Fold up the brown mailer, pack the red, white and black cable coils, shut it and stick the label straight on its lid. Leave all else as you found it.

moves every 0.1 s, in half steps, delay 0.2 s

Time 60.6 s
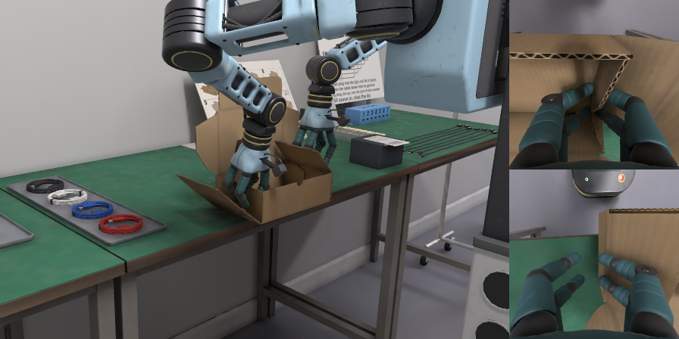C516 R543584582493600494428491431029t518470631i519515627m481516627r481472631e611491600 L502597541482597518428499431000t518507630i519493629m481493628r481507628e482507471

R455540453485500515500i500532503m500532503
R461554458492498510500i500534503m500534503 Lt500485493i500516491m500512493r500480489
R500500500501500498500t500502501i500530505m500530505r500502500 L496502498500500500500
R504498506502500494500t500502500i500532505m500533505 Li500515492m500510495r500487493
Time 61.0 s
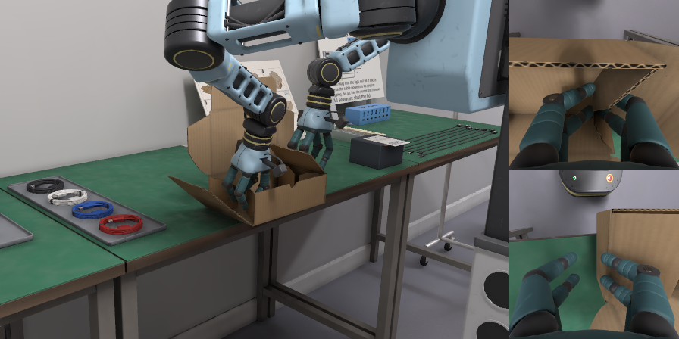C516 R538586577484598486430479432033t518469631i519518627m481517627r481469632e611494600 L502597540482597517428499431000t516511631i519495629m481497627r481505628e482507471

Ri500531504m500532504
Ri500524501m500526501
Ri500520500
Ri500517500m500519500
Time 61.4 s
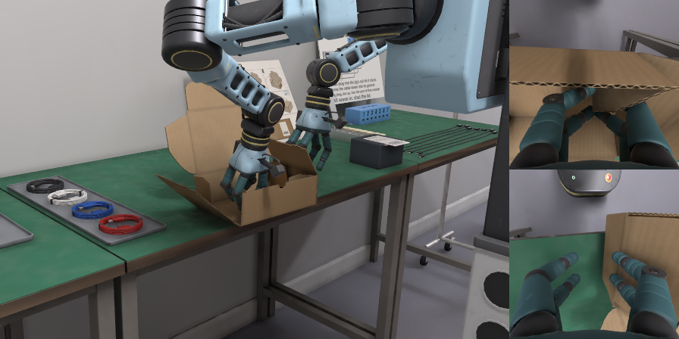C516 R539585579486598487429481432048t518471631i519535632m481534632r481471632e612494600 L500597540482597516428498431000t516511631i519495629m481495627r481506628e482507470

Ri500514499m500516499 Lt503482492i500514493r500486492
Ri500512499m500514499
R497502492i500512498m500512498r500500499
R520498515496500505500t500503499i500498498m500497498r500505498 L505500504
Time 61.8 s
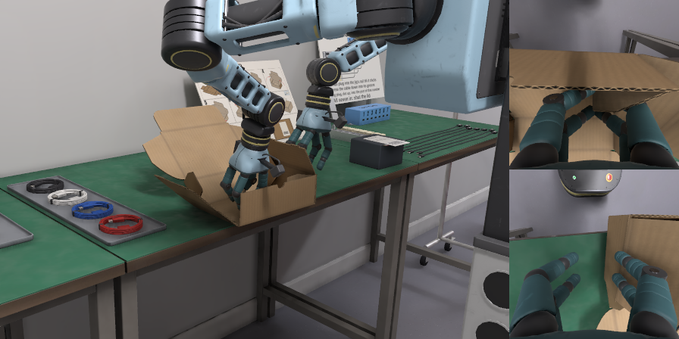C516 R539585579486598488428482433049t518471631i519536633m481535633r481471632e612494600 L500597540481597516427498431000t516511631i519495629m481495627r481506628e482507470

R546496545491504511500t500501500i500497499m500498499r500501500e571500512 Lt503482491i499513493
R574490572487506516500i500496499m500495499 Li499514493
R590482585487504516500t500502501i500495500m500495500r500502501 Lt501486493i499513493m500511494r500488493
R587478577491502511500i500495500m500495500r500502500 Lt500495498i499506497m500504498r500495497
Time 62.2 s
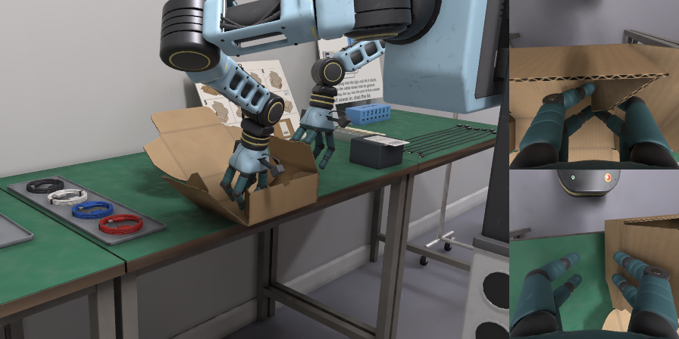C516 R544585585482597484428476434044t518472631i519533631m481534631r481473631e621494602 L501597540482597517428499431000t518508630i519494630m481495627r481506628e482507470

R573474563t500504500i500492500m500492500r500505500 Lt499502501i500500499m500499500r500501500
R554466546504502502500t500505500i500495500m500495500r500505500 Lt499505501i500498500m500497500r500502500
R542456535509502499500i500495500m500495500 L496500498t499506500i500496500m500495500r500504500
R528446522516502498500i500495500m500495500 L484496508491502490500t501516500i500483501m500484502r500514501
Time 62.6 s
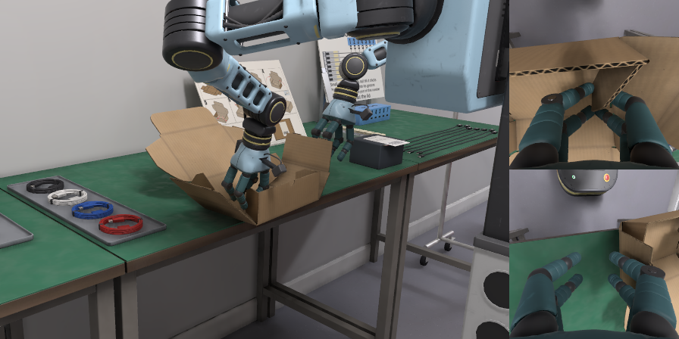C516 R557581596476595481429470436034t518476631i519526631m481527631r481476631e638494601 L501597541482597517428499431002t517510631i519492630m481494628r481508629e482507470

R515436511520504498500i500499500m500499500e526472494 L468486526483506478500t501517500i500481501m500482503r500517502
R503432503524504499500t500505498i500493498m500493498r500508497e515468495 L461482542478506474500t502513500m500484503r500515502
R496430500526504500500t501500500i500498500m500498500r500501500 L467484553478504474500t501505500m500490502r500510501
R491438501528504501500t500499500r500499500 L496496540481502477500i500496500
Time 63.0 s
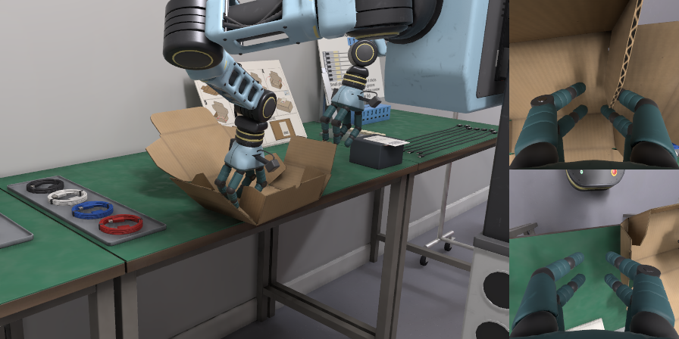C516 R560570599477597493428478435025t518481630i519522630m481522630r481482630e644490600 L497596545492599508426500432037t518528631i519475631m481476630r481524631e483506473

R490446502529504503500 L532508516482502480500m500497500
R482460501528502505500 L549520497m500498500
R472470499527498509500 L546526489
R460480498526496511500 L531530489
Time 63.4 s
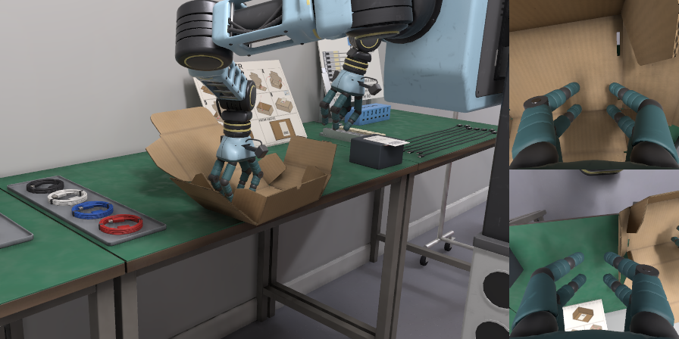C516 R558562601475597507427486433026t518479631i519521631m481521631r481479631e645487600 L500597548502600500426501433040t518528631i519472631m481473631r481527631e487509480

R449486498527494513500 L516532492498500499500
R440492494527494513500 L517524501500498500500
R436496488525496513500 L525514508500496500500
R433504483521498511500 L541512515501494498500
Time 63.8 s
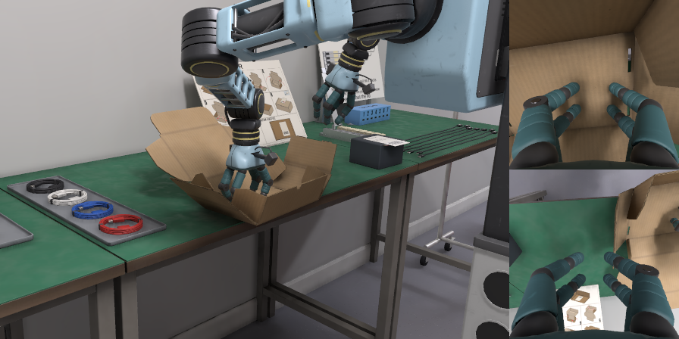C516 R551560601469593520429491430026t518479631i519521631m481522631r481479631e640485601 L504601547502600499426501433040t518528631i519472631m481472631r481528630e488511481

R433512479519498512500e429498505 L555510519499492497500r500497501
R435520475517500511500 L559512520500492496500m500498501r500495501e524510532
R439526475513500510500 L552512520500492496500r500498501
R441530471511500509500 L538514514t500496499i500506499m500504499r500491499
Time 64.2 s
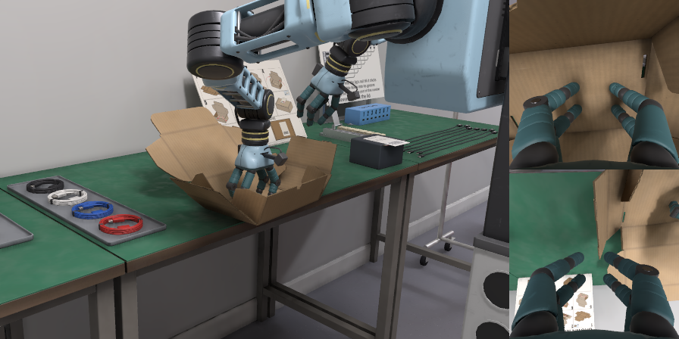C516 R540561598463588530430495428026t518479631i519521631m481522631r481479631e628485602 L510601550501600498429500430040t518528631i519472631m481474630r481536631e491512485

R444534468508500506500 L524518506t500492498i500512498m500510498r500483498
R459526474507500505500 Lt500488497i500518495m500515496r500473496
R476516484 Lt500492498i500513496m500511497r500474496
Lt500507502i500490502m500489503r500486501
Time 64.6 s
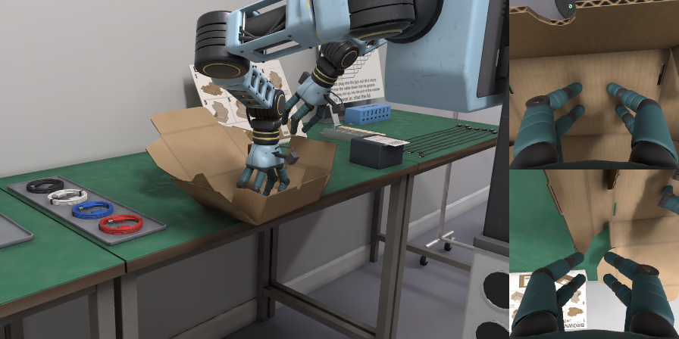C516 R531566594461585535430497428026t518479631i519521631m481522631r481479631e617487601 L513601552500600498430499428023t518521629i519482629m481482629r481540630e493512488

Lm500485504r500486501
Lr500485501
Lt500507501m500487502r500483500
Li500494501m500488502r500480500
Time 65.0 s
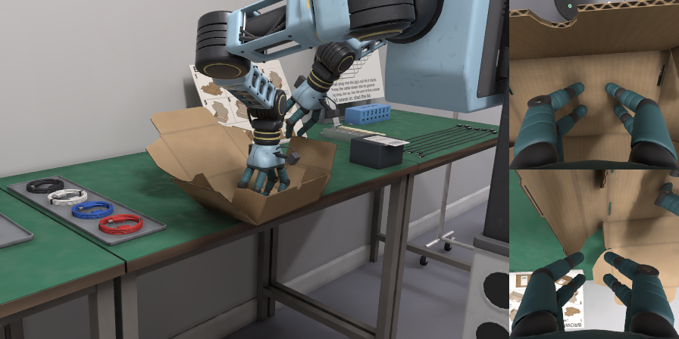C516 R529567593460584535430497428026t518479631i519521631m481522631r481479631e615488601 L514601552500600498430499428033t518525631i519476630m481480630r481538631e493512488

Lt500505500i500494501m500487502r500479499
R503500503 Lm500488502r500477499
Lt501500500i500496501r500476498
Lt500498500m500490502r500475498
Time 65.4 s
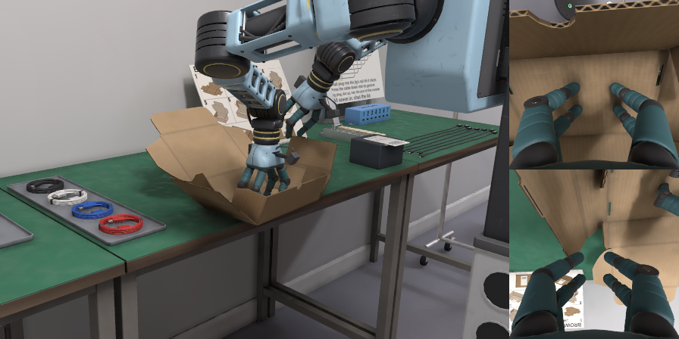C516 R529566593460584535430497428026t518479631i519521631m481522631r481479631e615488601 L513601552500600498431499428042t518530631i519472631m481474630r481536631e493512488

R503500503 Lr500474497
Lr500474496
Lr500475495
Li500499500r500476495
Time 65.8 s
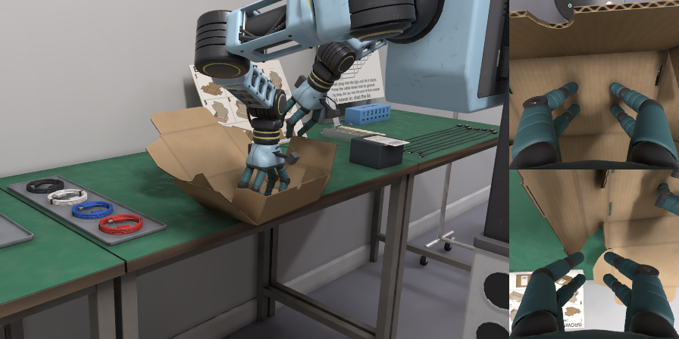C516 R530566593460584535430497428026t518479631i519521631m481522631r481479631e616488601 L513601552500600498431499428043t518529631i519470631m481471631r481531632e493512488

R493506501502498501500i500499500m500499500r500501500 Li500499500
R468522493509490504500t500506498i500490497m500489497r500510497 Lr500506501
R447542491513484505500t500501500i500498500m500498500r500502500 Lt500498500r500516503
R444562500510486506500t500508498i500487496m500487496r500513496 Li500499500r500518503
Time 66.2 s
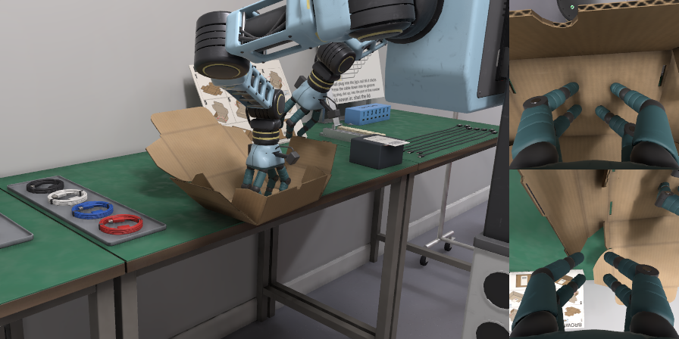C516 R528567593459584536431498427024t518480630i519520631m481520631r481481630e614489601 L514601552502600499431501428043t518530631i519471631m481474630r481510628e493512487

R452572512504492506500t500502501i500498501m500498501r500502501 Lt501497501m500489502
R462570519500496506500t500502501 Lt501496501i500501500r500511502
R468560519498498506500i500504502m500504502r500496502 Lr500511502
R479540513t500506498i500491497m500491497r500508497 Li500502500m500489502r500510502
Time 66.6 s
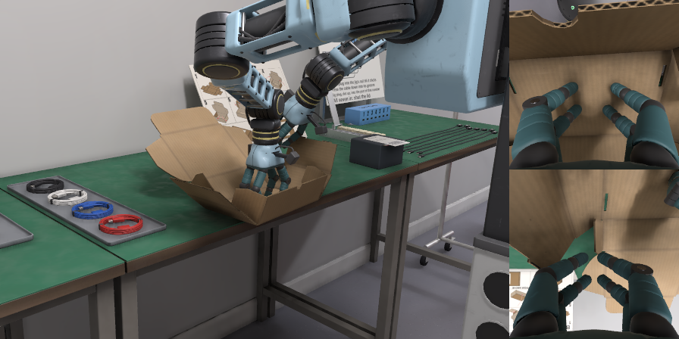C516 R520578594455581537436499423013t518484630i519513630m481513630r481487630e607495599 L514601552502600499430501428044t518530631i519470631m481473631r481523630e493512487

Rt500501500i500499500m500499500r500501500 Lt501496500m500489502r500510502
Rt500507498i500489496m500488496r500511496 Lt501495500m500488502
Rt500502501i500499502m500499502r500500502 Lr500509502
Rt500502501r500500502 Lt500495500r500509502
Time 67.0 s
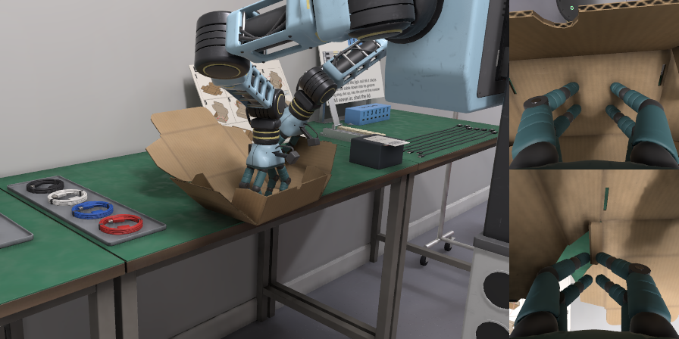C516 R517583596453581536436497423006t518487630i519510629m481509629r481490629e605499598 L514601552502600499430500428042t519529631i519472631m481472631r481526630e493512487

Rt500496501i500506502m500500502r500499502 Lr500509502
Rm500497501r500502501
Rm500496500r500504500 Lr500509502
Lm500492502
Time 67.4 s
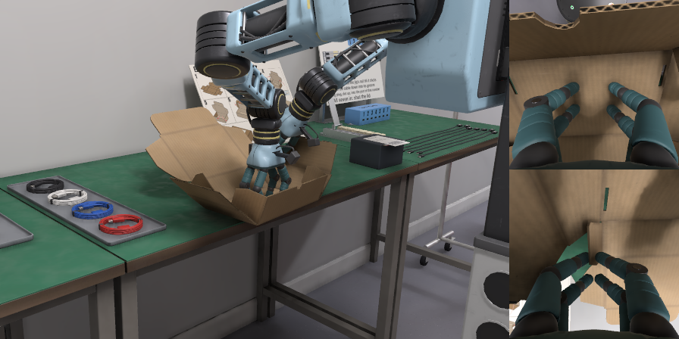C516 R517583596453581536436497423009t518487631i519511631m481507631r481491631e605499598 L514601552502600499430501428039t519527631i519472631m481470631r481527631e493512487

Rt500502499i500496499m500496498r500503498
Rt500510496i500484493m500485491r500514492 Lt500499499m500493501
Rt500503501i500496501m500498500r500503500 Lr500509501
Rt500501502i500499502
Rt500501500i500496499m500492497r500508497 Lt500502500m500493501
